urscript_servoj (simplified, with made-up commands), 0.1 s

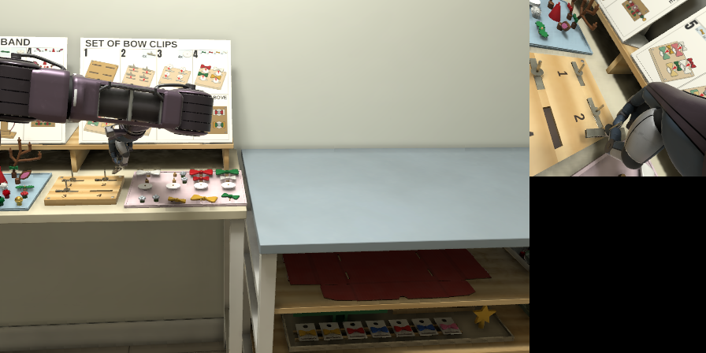R joints 73 47 -92 104 78 -40 -1, 488 -71 66, 0 5 -100, 52 85 5, 0, tips 15 30 90, 16 44 92, 6 36 60, -8 34 53, -18 33 48. Torso joints 613. Base. Camera -618 -817 578, 88 28 -38, 31 -95 3
servoj([1.2749, 0.8273, -1.5996, 1.8148, 1.3529, -0.6925, -0.0179])
rq_move(255)
set_thumb([0.015, 0.030, 0.090])
set_index([0.016, 0.044, 0.092])
set_middle([0.006, 0.036, 0.060])
set_ring([-0.008, 0.034, 0.053])
set_little([-0.018, 0.033, 0.048])
set_torso([0.613])
set_base([0.000, 0.000, 0.0000])

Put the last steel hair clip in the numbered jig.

servoj([1.2737, 0.7935, -1.5887, 1.7623, 1.5604, -0.7172, -0.3275])
set_thumb([0.015, 0.031, 0.090])
set_index([0.016, 0.042, 0.091])
set_middle([0.006, 0.036, 0.061])
set_base([0.000, 0.000, -0.0001])
